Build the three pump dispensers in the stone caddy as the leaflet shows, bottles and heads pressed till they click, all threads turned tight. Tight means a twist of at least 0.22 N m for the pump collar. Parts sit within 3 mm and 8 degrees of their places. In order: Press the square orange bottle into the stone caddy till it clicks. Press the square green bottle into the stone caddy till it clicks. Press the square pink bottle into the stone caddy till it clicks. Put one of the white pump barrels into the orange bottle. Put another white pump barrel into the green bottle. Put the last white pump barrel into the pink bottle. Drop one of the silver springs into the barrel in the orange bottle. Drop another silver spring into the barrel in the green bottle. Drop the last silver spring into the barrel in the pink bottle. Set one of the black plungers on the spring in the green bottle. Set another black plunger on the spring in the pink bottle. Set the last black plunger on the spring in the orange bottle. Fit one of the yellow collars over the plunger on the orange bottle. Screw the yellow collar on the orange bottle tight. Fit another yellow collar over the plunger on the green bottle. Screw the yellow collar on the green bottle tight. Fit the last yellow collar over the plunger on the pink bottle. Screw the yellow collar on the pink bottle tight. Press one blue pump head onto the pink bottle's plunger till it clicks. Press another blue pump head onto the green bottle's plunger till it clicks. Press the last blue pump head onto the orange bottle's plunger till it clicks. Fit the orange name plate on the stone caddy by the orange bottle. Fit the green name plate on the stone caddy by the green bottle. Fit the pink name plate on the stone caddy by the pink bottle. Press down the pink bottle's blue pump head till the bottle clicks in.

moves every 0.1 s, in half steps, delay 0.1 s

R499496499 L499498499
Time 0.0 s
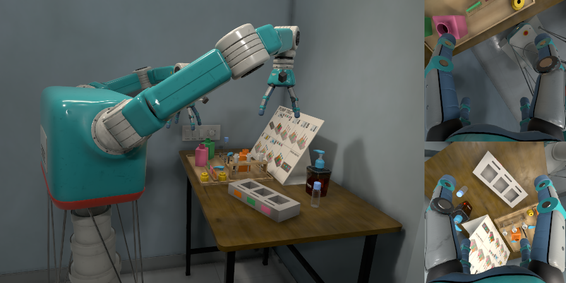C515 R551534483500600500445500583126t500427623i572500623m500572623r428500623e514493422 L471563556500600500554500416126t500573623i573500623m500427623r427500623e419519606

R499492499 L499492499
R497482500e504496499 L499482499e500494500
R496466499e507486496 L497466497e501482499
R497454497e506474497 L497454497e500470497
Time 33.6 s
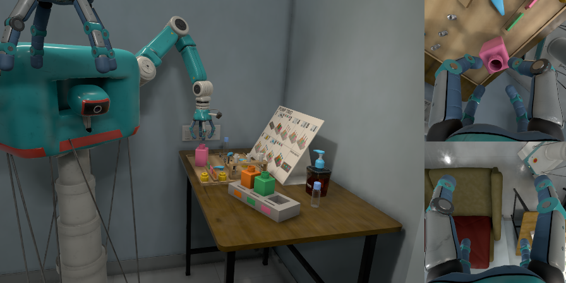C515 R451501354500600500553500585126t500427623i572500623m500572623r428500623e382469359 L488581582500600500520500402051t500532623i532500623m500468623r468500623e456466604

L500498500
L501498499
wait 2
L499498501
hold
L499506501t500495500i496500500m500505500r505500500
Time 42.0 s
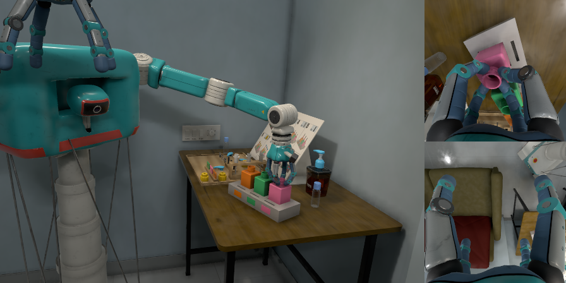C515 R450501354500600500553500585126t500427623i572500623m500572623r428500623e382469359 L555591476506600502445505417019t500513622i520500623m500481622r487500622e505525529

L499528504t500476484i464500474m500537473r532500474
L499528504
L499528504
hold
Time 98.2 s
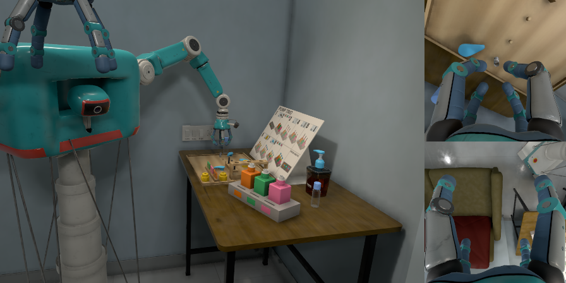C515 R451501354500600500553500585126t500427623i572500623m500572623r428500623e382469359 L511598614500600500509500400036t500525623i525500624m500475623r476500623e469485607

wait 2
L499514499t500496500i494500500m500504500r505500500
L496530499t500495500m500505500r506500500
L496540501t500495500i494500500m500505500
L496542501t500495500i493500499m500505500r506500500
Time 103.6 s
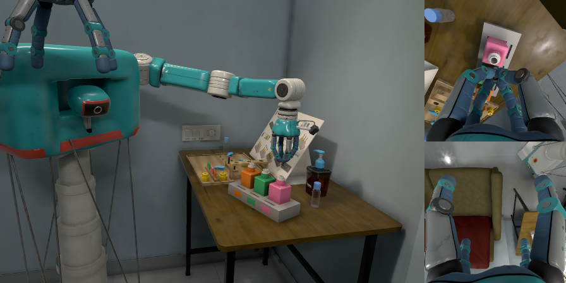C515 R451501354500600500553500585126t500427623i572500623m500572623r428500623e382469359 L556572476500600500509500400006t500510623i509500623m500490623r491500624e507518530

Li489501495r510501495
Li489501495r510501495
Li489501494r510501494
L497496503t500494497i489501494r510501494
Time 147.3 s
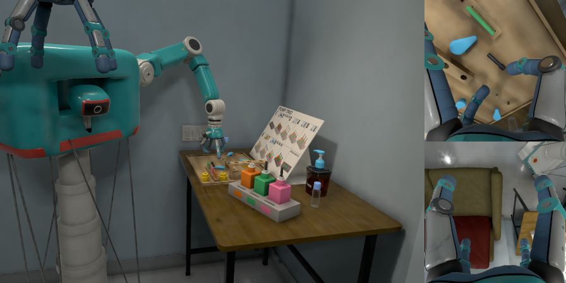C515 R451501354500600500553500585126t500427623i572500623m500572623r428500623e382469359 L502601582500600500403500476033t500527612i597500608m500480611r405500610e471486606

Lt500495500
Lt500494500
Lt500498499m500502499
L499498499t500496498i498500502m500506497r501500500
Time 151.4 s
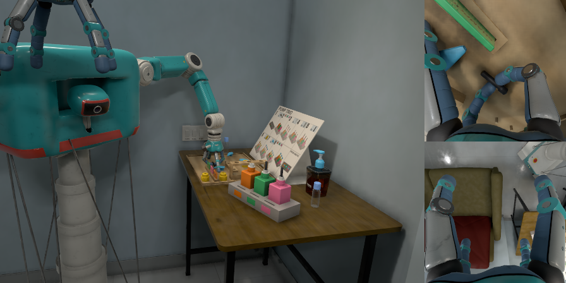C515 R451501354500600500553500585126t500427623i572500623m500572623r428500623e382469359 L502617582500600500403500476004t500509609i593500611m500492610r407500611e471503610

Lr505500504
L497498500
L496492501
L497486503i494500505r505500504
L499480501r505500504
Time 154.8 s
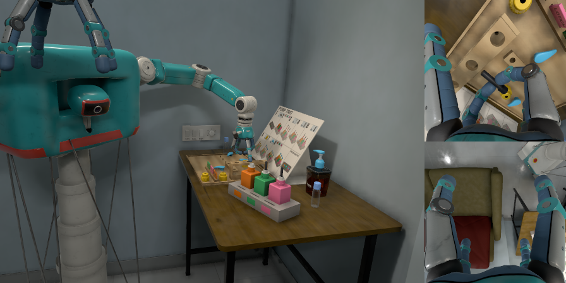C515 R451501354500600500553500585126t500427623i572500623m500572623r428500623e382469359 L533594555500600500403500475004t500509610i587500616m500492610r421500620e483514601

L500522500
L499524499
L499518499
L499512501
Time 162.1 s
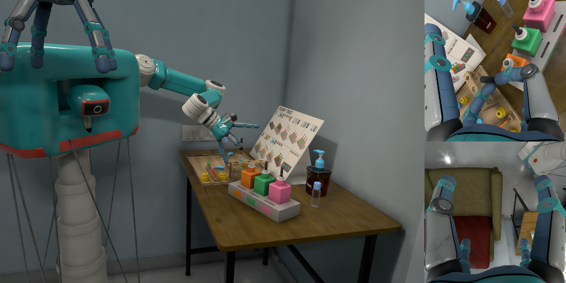C515 R451501354500600500553500585126t500427623i572500623m500572623r428500623e382469359 L526572505578562507508500400003t500508610i587500616m500492611r421500620e499530572

L517526503e504488501
L513518504e501494501
L506508503e501494501
Le500498500
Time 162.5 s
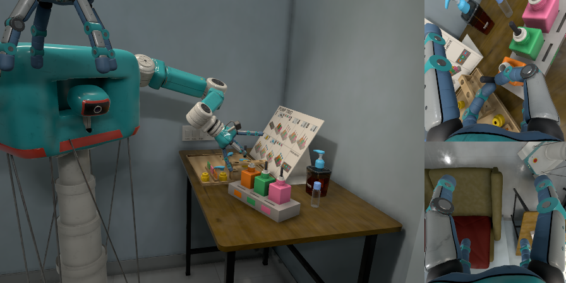C515 R451501354500600500553500585126t500427623i572500623m500572623r428500623e382469359 L529577505578562506508500400003t500508610i587500616m500492611r421500620e500528572

L499498501
hold
L500498500
L511498500
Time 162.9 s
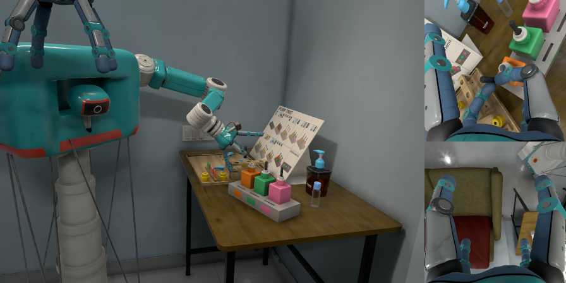C515 R451501354500600500553500585126t500427623i572500623m500572623r428500623e382469359 L530577505578562506508500400003t500508610i587500616m500492611r421500620e500528572

L521498498
L527500498
L525504500
L516508501
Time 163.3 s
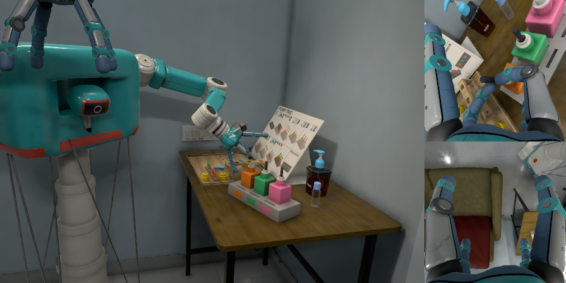C515 R451501354500600500553500585126t500427623i572500623m500572623r428500623e382469359 L535578505578562507508500400003t500508610i587500616m500492611r421500620e500528572

L504512501
L499514501
L497510500
L497504500
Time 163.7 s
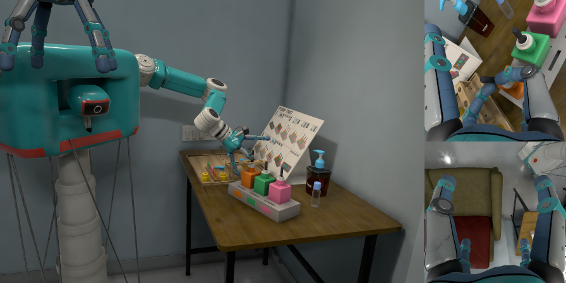C515 R451501354500600500553500585126t500427623i572500623m500572623r428500623e382469359 L536581505578562506508500400003t500508610i587500616m500492611r421500620e500529572

L499500501
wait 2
L499498501
L500500500
L500504500
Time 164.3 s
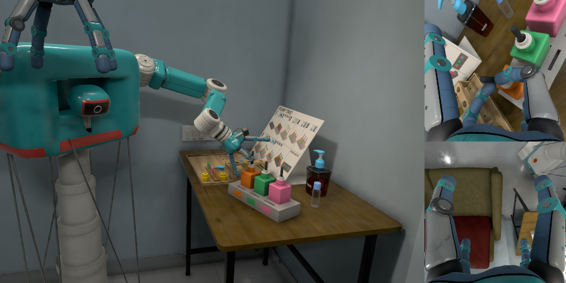C515 R451501354500600500553500585126t500427623i572500623m500572623r428500623e382469359 L536581505578562506508500400003t500508610i587500616m500492611r421500620e500529572

L499504501
L499504501e503494497
L499506501e506490494
L499504501e504494496
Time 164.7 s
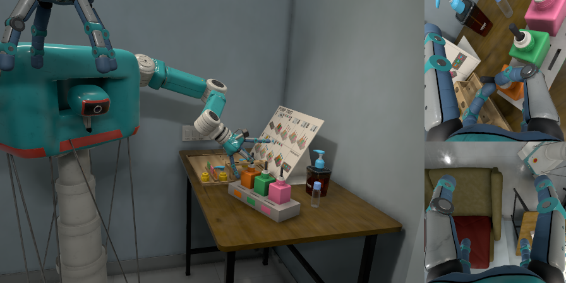C515 R451501354500600500552500585126t500427623i572500623m500572623r428500623e382469359 L536583505578562506508500400003t500508610i587500616m500492611r421500620e500529571

L499504501e503496497
hold
hold
hold
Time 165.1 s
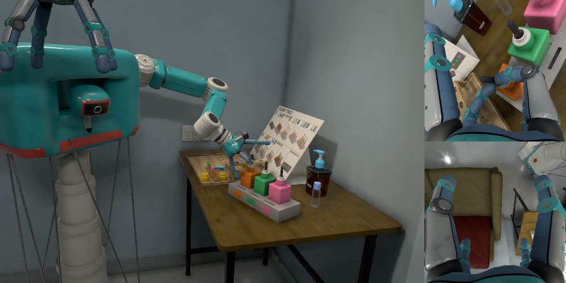C515 R451501354500600500553500585126t500427623i572500623m500572623r428500623e382469359 L536584505578563506508500400003t500508610i587500616m500492611r421500620e501528571

Lt500499499m500503498
Lt500499500m500501500
Lt500502500m500498500
Lt500503500m500497500
Lt500505500i501500500m500495500r499500499
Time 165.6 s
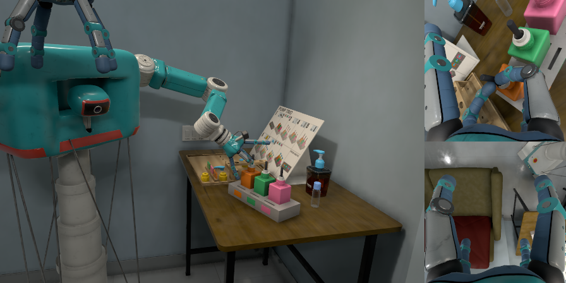C515 R451501354500600500553500585126t500427623i572500623m500572623r428500623e382469359 L536584505578563506508500400006t500510610i587500616m500491611r421500620e501528571

Lt500508500i505500496m500491500r491500495
Lr489500493
Li507500494r489500493
Lt500502501m500497501r492500494
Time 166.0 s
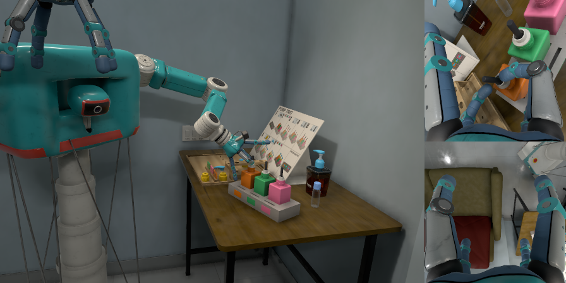C515 R451501354500600500553500585126t500427623i572500623m500572623r428500623e382469359 L536584505578563506508500400021t500518611i589500615m500483611r411500615e501528571

Li506500495r493500494
hold
Li505500496r497500497
hold
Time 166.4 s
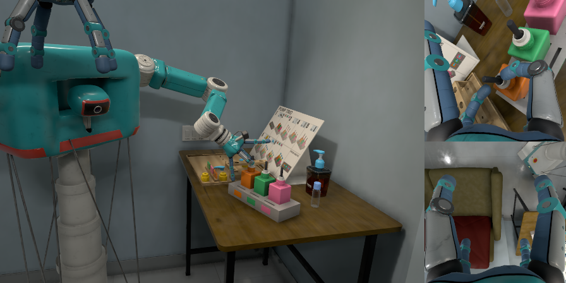C515 R451501354500600500553500585126t500427623i572500623m500572623r428500623e382469359 L536584505578563506508500400023t500519611i593500611m500482611r405500610e501528571

Li503500497
hold
L500490500
L497476500i503500497
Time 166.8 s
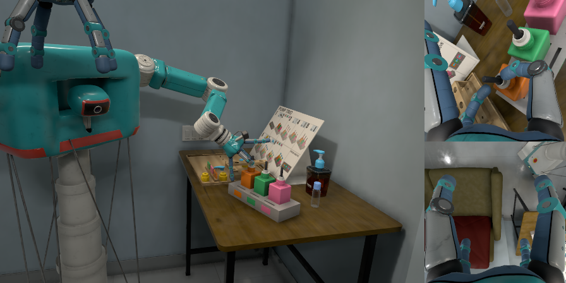C515 R451501354500600500553500585126t500427623i572500623m500572623r428500623e382469359 L536584505578563506508500400023t500519612i593500611m500482611r404500609e501528571

L497464500i503500497
L496458501
L494460500500500506500
L494466500497500514500
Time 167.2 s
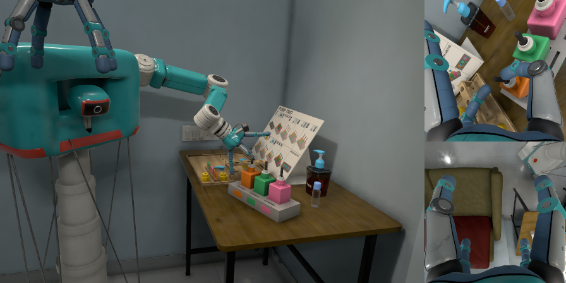C515 R451501354500600500553500585126t500427623i572500623m500572623r428500623e382469359 L535576505577564506508500400023t500519612i593500611m500482611r404500609e501524572

L494472500496498524500
L496476501497498531500
L497476500497500534500
L496478499496500535500
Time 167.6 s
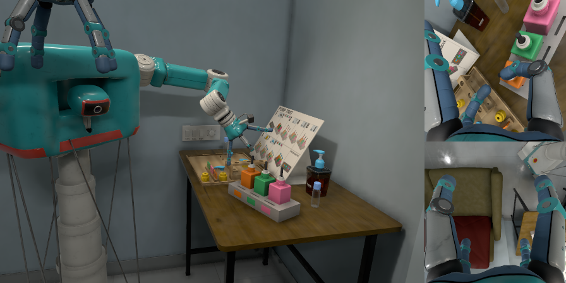C515 R451501354500600500553500585126t500427623i572500623m500572623r428500623e382469359 L534571505561579506509500400023t500519612i593500611m500482611r404500609e502517574

L494478500496500535500
L494478500496500535500
L494478500496500535500
L494478500496500535500
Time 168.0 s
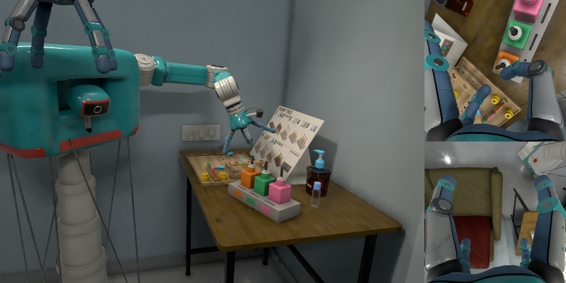C515 R451501354500600500553500585126t500427623i572500623m500572623r428500623e382469359 L533567504538593503508500400023t500519612i593500611m500482611r404500609e502512574

L494478500496500535500
L494480500496500535500
L493480499496500535500
L492480500497500534500
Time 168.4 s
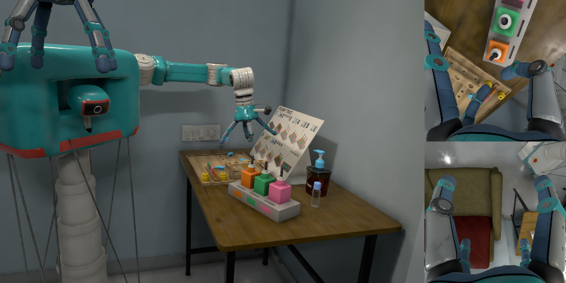C515 R451501354500600500553500585126t500427623i572500623m500572623r428500623e382469359 L532564504512599501509500400023t500519612i593500611m500482611r404500609e503511573

L494482500497500525500
hold
hold
L499498501500500500500
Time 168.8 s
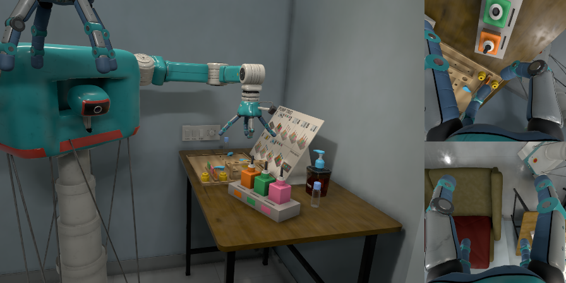C515 R451501354500600500553500585126t500427623i572500623m500572623r428500623e382469359 L531562504500600500508500400023t500519612i593500611m500482611r404500609e503510571

L499498501
Lt500502502i502500498m500497502r501500501
Lt500514509i497500502m500486509r506500505
Lt500530513i489500507m500467514r514500510
Lt500544510i483500510m500454510r520500513
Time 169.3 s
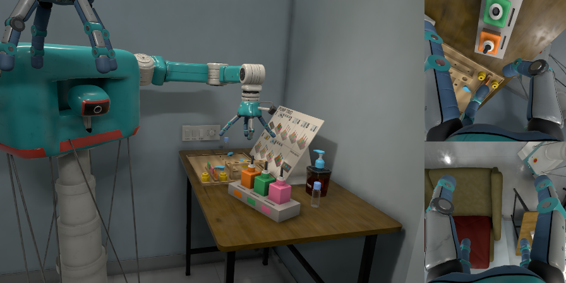C515 R451501354500600500553500585126t500427623i572500623m500572623r428500623e382469359 L531562504500600500508500400051t500532621i587500616m500468621r410500613e503511571

Lt500537503i486500507m500459502r518500510
Lt500525498i492500503
Li498500499
Li502500498
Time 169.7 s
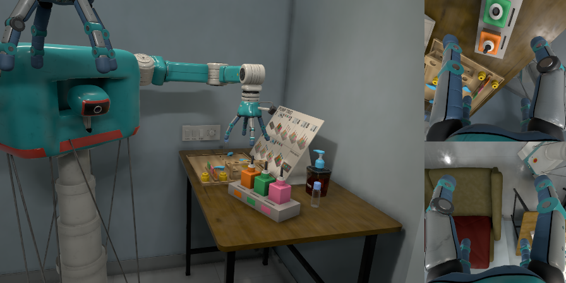C515 R451501354500600500553500585126t500427623i572500623m500572623r428500623e382469359 L531562504500600500509500400126t500571624i571500625m500429623r427500623e503511571

hold
L492492506500498500500t500490500i494500498m500509500r509500500
L482486516500490500500t500488500i489500499m500512500r513500500
L465498530500476500500t500489500i490500500m500512500r512500500
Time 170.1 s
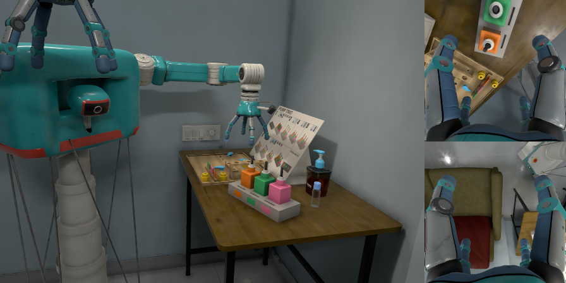C515 R451501354500600500553500585126t500427623i572500623m500572623r428500623e382469359 L529561506500600500512500401115t500564624i565500624m500435624r435500624e502510573

L445524544500462500500t500492500i490500500m500511500r511500500
L437546553500452500500t500494500i489500500m500511500r512500500
L435556554500448500500t500495500i489500500m500511500r511500500
L433562554500444500500t500495500i490500500m500511500r511500500
